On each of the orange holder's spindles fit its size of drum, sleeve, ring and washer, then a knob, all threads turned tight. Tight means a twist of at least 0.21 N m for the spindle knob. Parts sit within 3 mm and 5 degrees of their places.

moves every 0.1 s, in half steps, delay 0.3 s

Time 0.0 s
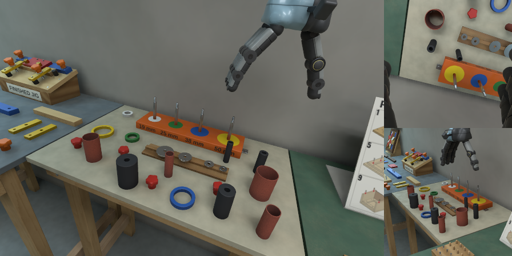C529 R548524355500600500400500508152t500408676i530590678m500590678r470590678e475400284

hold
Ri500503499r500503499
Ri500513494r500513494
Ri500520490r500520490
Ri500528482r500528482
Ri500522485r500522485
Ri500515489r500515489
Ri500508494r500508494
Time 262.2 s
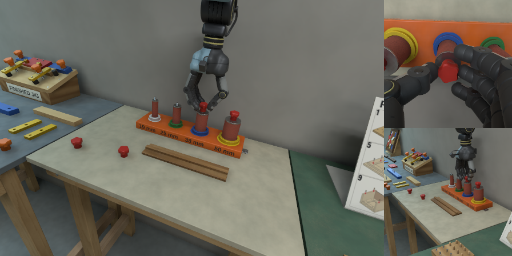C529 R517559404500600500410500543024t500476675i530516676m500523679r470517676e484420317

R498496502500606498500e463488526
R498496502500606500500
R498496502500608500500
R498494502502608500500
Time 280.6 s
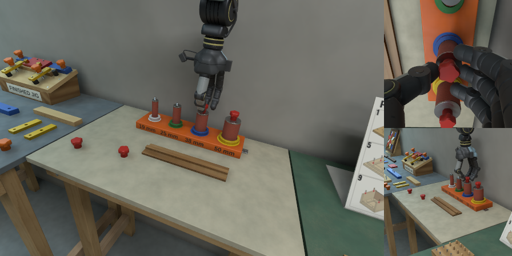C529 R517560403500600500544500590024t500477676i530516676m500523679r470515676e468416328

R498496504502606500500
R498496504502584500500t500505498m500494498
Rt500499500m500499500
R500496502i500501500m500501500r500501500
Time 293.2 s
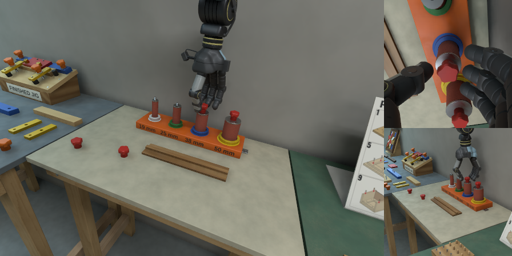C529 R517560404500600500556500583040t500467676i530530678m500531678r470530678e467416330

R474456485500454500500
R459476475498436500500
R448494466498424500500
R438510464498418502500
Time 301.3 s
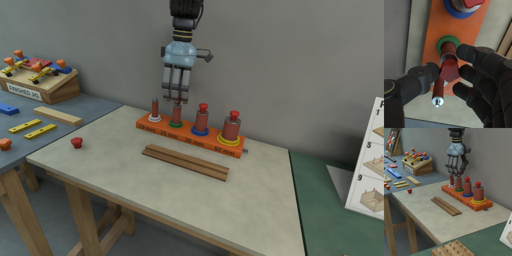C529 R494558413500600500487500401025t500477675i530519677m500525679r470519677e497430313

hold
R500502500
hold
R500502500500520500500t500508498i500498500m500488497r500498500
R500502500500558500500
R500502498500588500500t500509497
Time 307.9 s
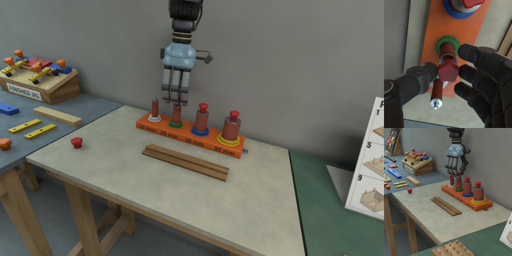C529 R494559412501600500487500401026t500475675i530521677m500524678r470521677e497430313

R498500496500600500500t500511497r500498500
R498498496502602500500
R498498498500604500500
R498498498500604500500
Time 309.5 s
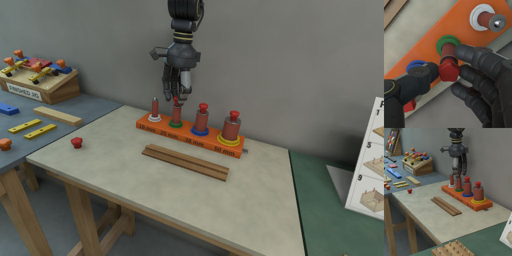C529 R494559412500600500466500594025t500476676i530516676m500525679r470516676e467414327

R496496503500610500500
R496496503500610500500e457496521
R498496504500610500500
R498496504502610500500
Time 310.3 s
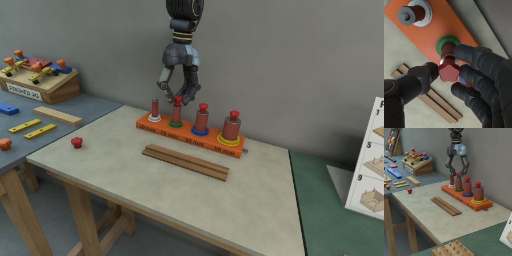C529 R494560411500600500588500548025t500476676i530516676m500525679r470516676e450412337

Ri500501500m500501500
R500496502500494500500t500499500i500502500r500502500
R500498502500462500500t500499500m500501500r500502500
R500500500500424500500t500497500i500503500m500502500r500503500
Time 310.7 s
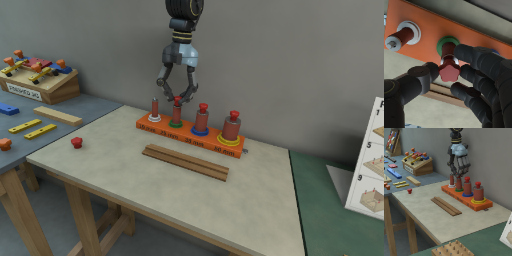C529 R494559412500600500600500499027t500476676i530516676m500526679r470516676e444413340

R500500498500398500500t500494500i500508501m500505500r500508501
R500500498500392498500i500509501m500503499r500509501
R500500500500392498500i500508501m500501499r500508501
R500500500498392500500i500505501m500499499r500505501e547502473
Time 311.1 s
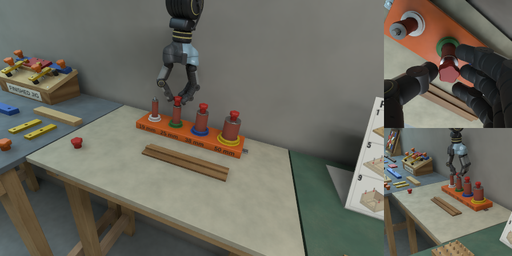C529 R494559412500600500594500533031t500474676i530518676m500528679r470518676e447412339

R500500498498392500500m500499500
R500500498498394500500
R500500498500394500500r500501500
R500502500500392500500i500501500
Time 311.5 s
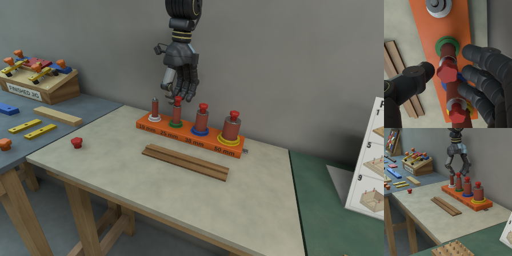C529 R494559412501600500545500589037t500469676i530527678m500529678r470527678e455412334

R502502498498392500500
R500502500498394500500
R498500502498396500500
R500500500500398502500
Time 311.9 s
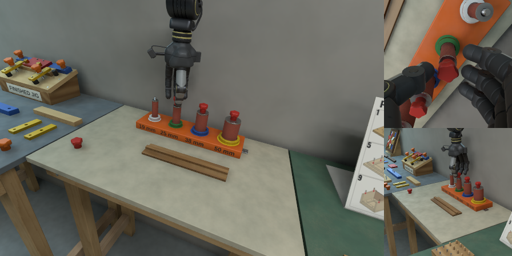C529 R494559412501600501481500598037t500469676i530528678m500529678r470528678e464413329

R500500498500398502500e549518474
R500502498500398500500
R500500500498398500500
R500500500498398500500
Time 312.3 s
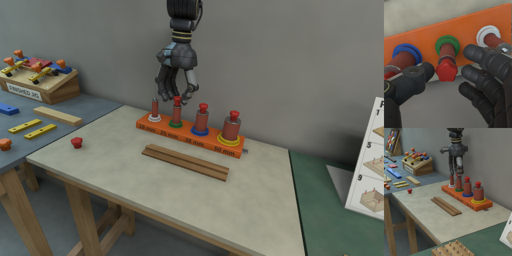C529 R494559412500600500415500553037t500469676i530528678m500529678r470528678e472416325

R500502500500398500500
R500502498500398500500e547526475
R498500500500398500500
R500500500498400500500
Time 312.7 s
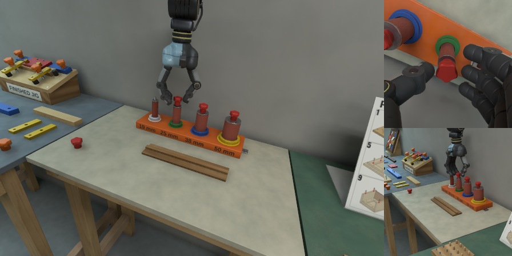C529 R494559412500600500401500483037t500469676i530528678m500529678r470528678e481419320

R500500500498402502500t500503500i500498500m500497500r500498500
R500500500498402502500t500505500i500496500m500495500r500495500
R500502500500404502500t500505500i500496500m500495500
R500502500500432500500t500505500i500496500m500495500r500495500
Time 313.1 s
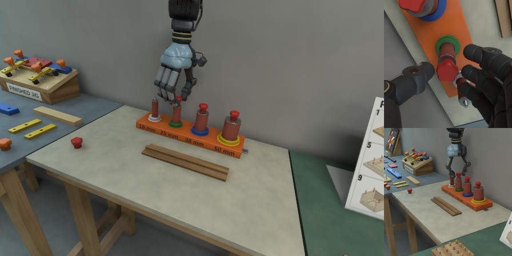C529 R494559412501600500436500423037t500469676i530528678m500529678r470528678e490424316

R498500498500470500500t500502500i500496500m500495500r500495500
R498500500t500500499i500496500m500495500r500495500
Ri500496500m500499499
R500500500t500505499i500500499m500498499r500500499
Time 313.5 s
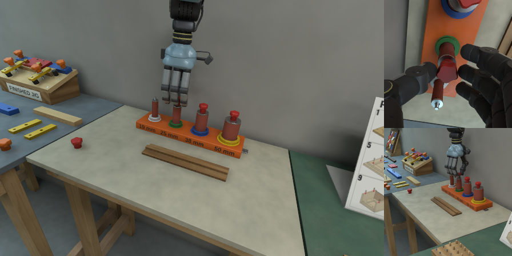C529 R494559412500600500487500401027t500473676i530524678m500524678r470523678e497430312

R500500500500514500500t500510497i500499499m500496498r500499499
R500500500500550500500t500514496i500497499m500493498r500497499
R500500500502582498500r500497499e472476513
R498500500502598498500
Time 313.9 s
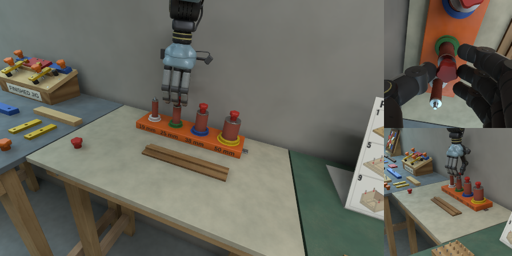C529 R494559412500600500486500401027t500473676i530521677m500523678r470519677e497430312

R498498498502602500500m500491498
R498498498500604500500r500499500
R498498498500604500500
R498498498500604500500
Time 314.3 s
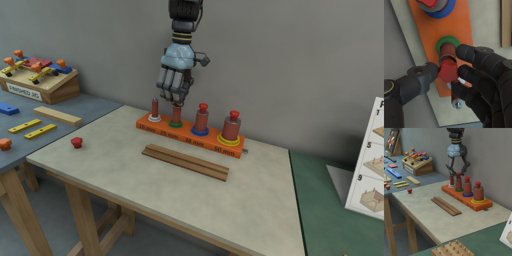C529 R494559412501600501437501423025t500476675i530518677m500523678r470517676e492426315

R498498498502604500500
R498498498500606500500
R496498498500606500500m500491497
R496498500500606500500
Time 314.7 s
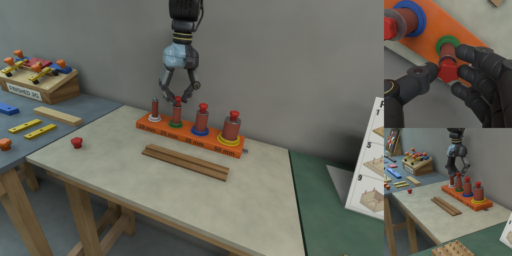C529 R494559412500600500401500484024t500476675i530518677m500523679r470516676e484421319

R496496500500604498500t500510497
R496496500500604498500e457484519
R496496500500606500500t500511497i500499500m500490497r500499500
R496496500502606500500
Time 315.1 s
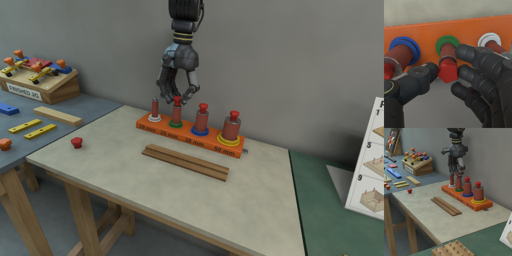C529 R494560412500600500416500554024t500476675i530518677m500523678r470516676e475417324

R496496502500606500500
R496496502500606500500i500499500m500489497r500499500
R496496502500608500500
R496496502502610500500
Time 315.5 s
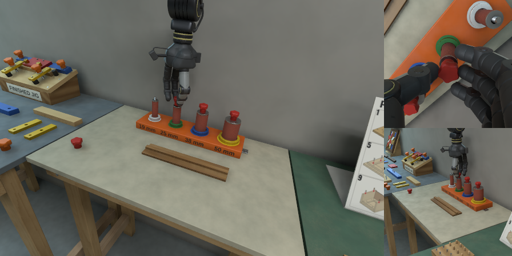C529 R494560412500600500473500596024t500476676i530517677m500524679r470515676e467414328

R496496503502610500500
R498496504500610500500
R498496504500610500500
R498494504500610500500
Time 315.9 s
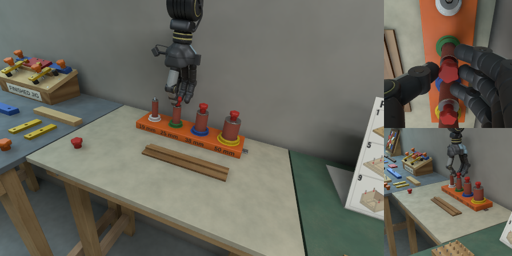C529 R494560411500600500546500589024t500477676i530516677m500524679r470515676e458413332

R498494504502610500500
R500494504502596500500t500506498m500492498
R500494504500556500500t500501500m500498500
Rt500499500m500500499
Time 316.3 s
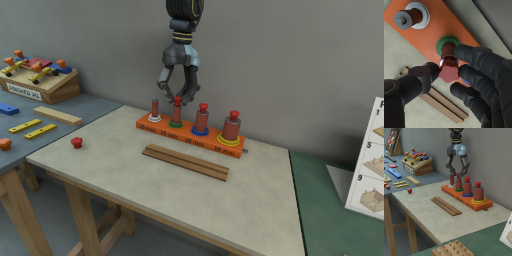C529 R494560411500600500595500533024t500477676i530516677m500524679r470515676e449412337

R500496502500500500500t500499500i500501500m500500499r500501500
R500498500500484500500t500499499i500502500m500500499r500502500
R500500500500446498500t500499500m500501500
R500500500500412498500t500496500i500505500m500503500r500505500
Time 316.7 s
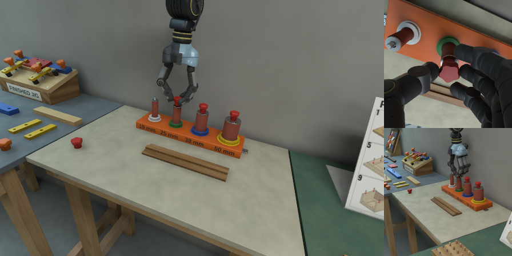C529 R494559412500600500600500499027t500475676i530516677m500526679r470515676e444413340

R500500498500396500500t500493500i500509501m500505500r500510501e547498473
R500500498498392500500t500495500i500509501m500503499r500510501
R502500498498392500500i500507501m500500499r500508501
R500500500500392500500r500505501
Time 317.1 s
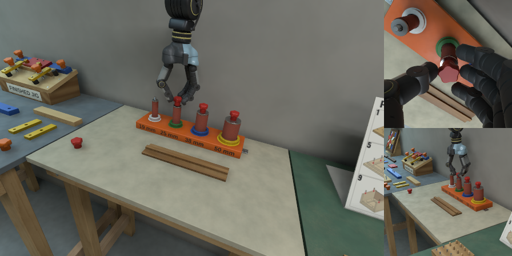C529 R494559412501600500595499532029t500474676i530519677m500527679r470517676e447412338

R500500500500394500500
R500500498500394500500
R498500500498392500500
R500500498498392500500e549510474
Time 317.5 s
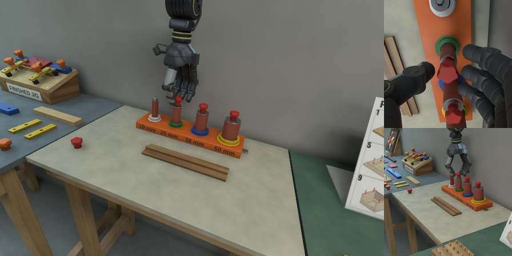C529 R494559412501600500539499592036t500470676i530527678m500529678r470527678e456412333

R500502500498394500500
R502502498498396502500
R500500500500396502500
R500500500500396500500
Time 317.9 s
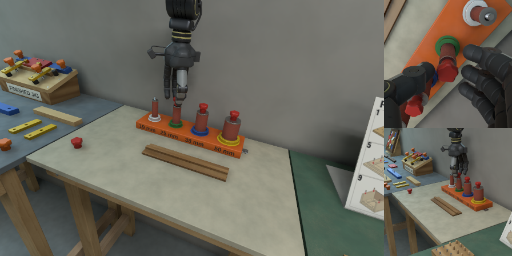C529 R494559412501600500465500594036t500469676i530528678m500529678r470528678e465413329

R500502500500398500500
R498502500498398500500
R500500500498398500500
R500500500500398500500e547522475
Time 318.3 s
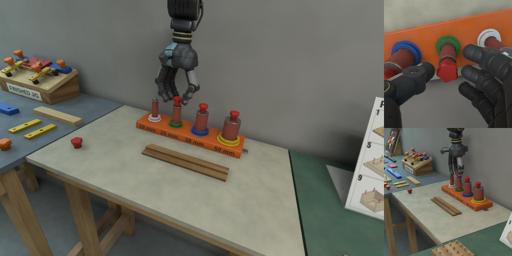C529 R494559412500600500411500546036t500469676i530528678m500529678r470528678e474416324

R500500500500398500500
R500502498500398502500
R500502500498398502500
R500502500498400500500t500501500
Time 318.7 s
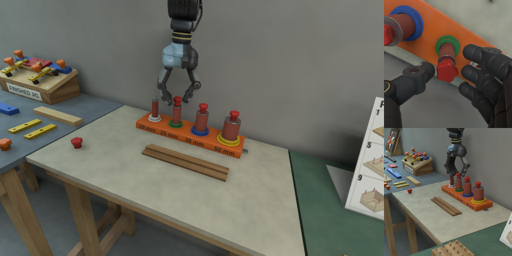C529 R494559412501600500403501476036t500469676i530528678m500529678r470528678e482420320

R500500500500402500500t500504500i500497500m500496500r500496500
R498500498500402500500t500505500i500496500m500493500r500495500
R500500498500414500500t500505500m500495500e539530480
R500500500500448500500t500501500i500496500m500495500r500495500
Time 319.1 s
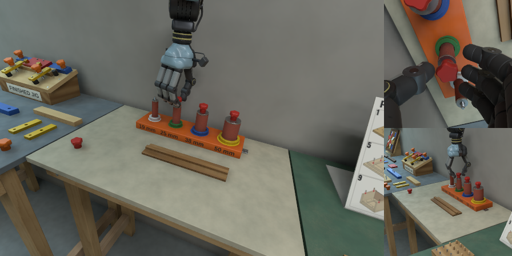C529 R494559412501600500442500419036t500470676i530528678m500529678r470528678e491425316

Ri500496501m500495500r500495500
R498500500500498500500i500496501
Rt500502499i500501500m500499500r500500499
Rt500507498i500499499m500498499r500499499
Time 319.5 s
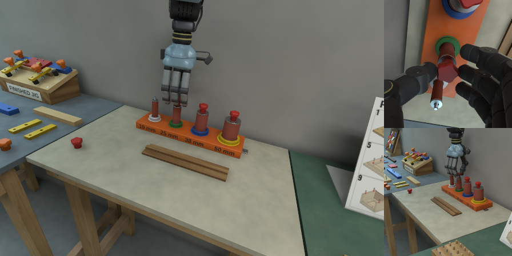C529 R494559412500600500486500401027t500473676i530524678m500523678r470523678e498430312

R500500500500528500500t500511497i500498498m500496498r500497499
R500500500500566500500t500513496i500496498m500494498r500496499
R498500500500592500500
R498500500502600500500i500497499m500492497r500497499
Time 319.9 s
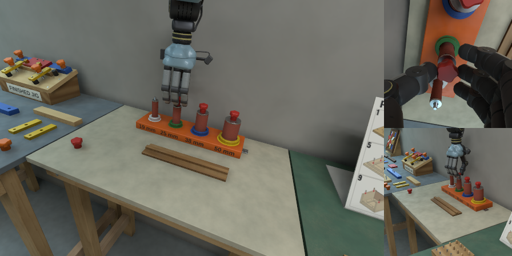C529 R494559412500600500486500401025t500474676i530522678m500522678r470520677e498430312

R498500498502602500500i500498500m500492498
R498498498500602500500
R498498498500604500500
R498498498500606500500
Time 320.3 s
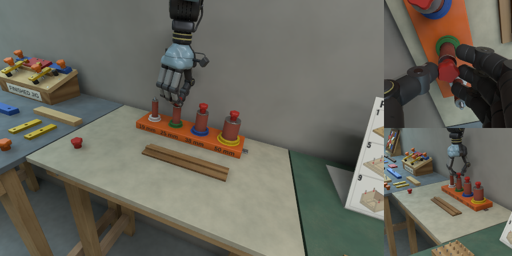C529 R494559412500600501431500428024t500476675i530518676m500523678r470516676e492426315

R498498498500606500500e459478519
R498498498500604500500
R498498498500604498500
R496498500500606498500i500499500m500491497r500499500
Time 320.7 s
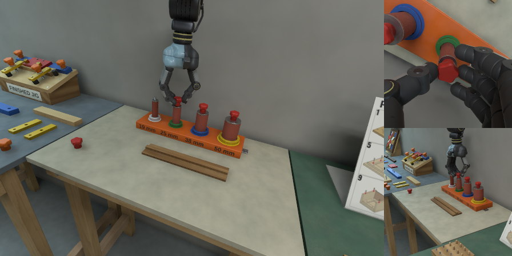C529 R494560412500600500400500491024t500476676i530517676m500523678r470515676e483420320

R496498500500606500500m500490497
R496496500502604500500
R496496500502604500500
R496496500500606500500
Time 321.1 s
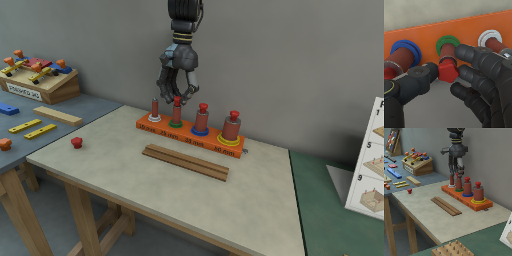C529 R494560412500600500420500560024t500476676i530517676m500523678r470515676e474417324

R496496502500606500500
R496496502500608500500e457492521
R496496502500608500500
R498496502500610500500
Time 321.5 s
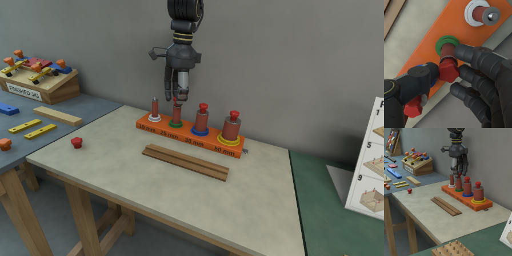C529 R494560412500600500480500598024t500476675i530516676m500523679r470514676e466414328

R498496502500610500500
R496494503500610500500
R498494504500610500500
R498494504500610500500
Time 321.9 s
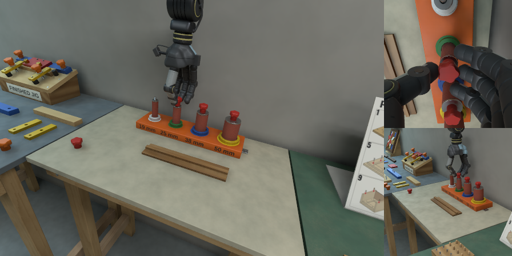C529 R494560411500600500553500585024t500476675i530516676m500523679r470514676e458413333

R498494502502608500500t500510497
R498496502502582500500t500504499m500495499
Rt500499500m500499500
R500496502i500501500m500500499r500501500
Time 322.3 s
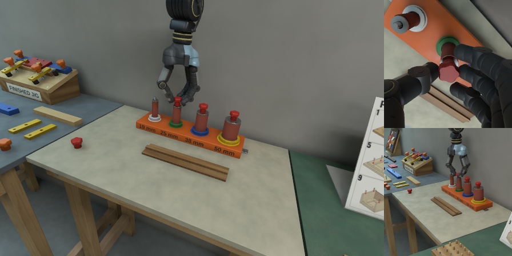C529 R494560412500600500597500525024t500477675i530516676m500524679r470514676e449413338

R500496502500496500500t500498500m500500499
R500498500498468500500i500502500m500500499r500502500
R500500500498430498500t500498500i500503500m500501500r500503500
R500500498500402498500t500495500i500507501m500504500r500507501e543496477
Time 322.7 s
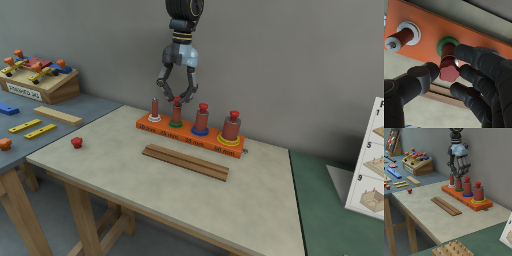C529 R494560412500600501600500499027t500476676i530516676m500526679r470515676e444413340

R500500498500394500500t500495500i500509501m500505499r500510501
R502500498500392500500i500508501m500503499r500510501
R500502500498392500500i500506501m500500499r500507501
R500500500498392500500m500499500r500504501
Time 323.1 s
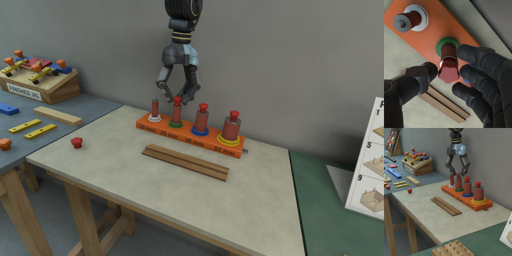C529 R494560412501600500592499539030t500474676i530519676m500527679r470518676e448412338

R500500500498394500500t500499500
R500500498500394500500m500499500
R500500500500392502500
R500500498498392502500
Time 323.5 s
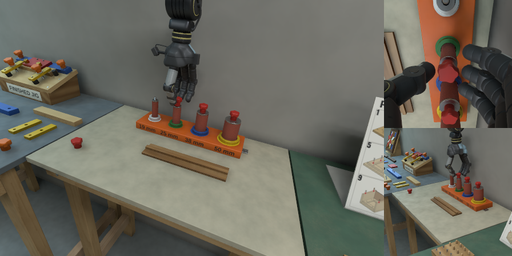C529 R494559412501600500531500595036t500470676i530528678m500529678r470528678e457412333

R500502500498394500500e549514474
R500502500500396500500
R500500498500398500500
R500500498500398500500
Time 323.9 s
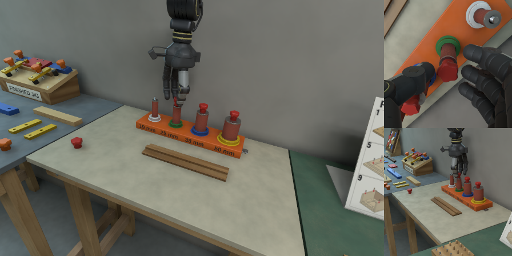C529 R494559412500600500458500591036t500469676i530528678m500529678r470528678e466414328

R498502502500398500500
R500500500498398500500
R502500498498398500500
R500502500498396500500
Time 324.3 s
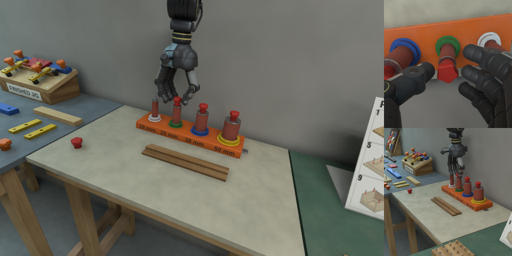C529 R494559412501600500408500540036t500469676i530528678m500529678r470528678e475417323

R500500500500396502500
R500500500500398502500
R500500498500400500500e545530477
R498502500500402500500t500502500i500499500m500498500r500499500
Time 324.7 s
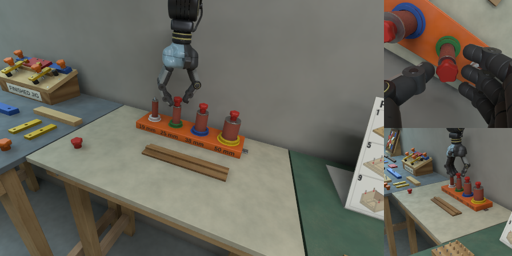C529 R494559412501600500405501469036t500469676i530528678m500529678r470528678e483420319

R498502500498402500500t500505500i500496500m500495500r500495500
R500502500498402500500
R500500500500426500500t500505500i500496500m500495500r500495500
R500500500500464500500t500505500i500496500m500495500r500495500
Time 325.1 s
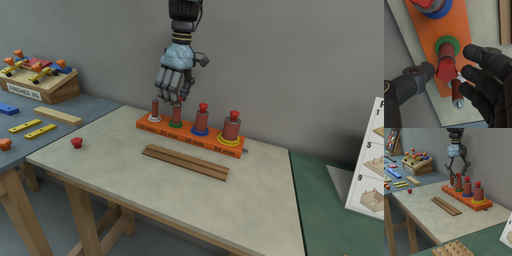C529 R494559412500600500447500415035t500470676i530528678m500528678r470528678e492426315

Rt500499500i500496500m500495500r500496500
R498500500500500500500t500499500i500496500m500501500
Rt500504499i500500499m500498499r500500499
R500500500500508500500t500510497i500499499m500496498r500498499
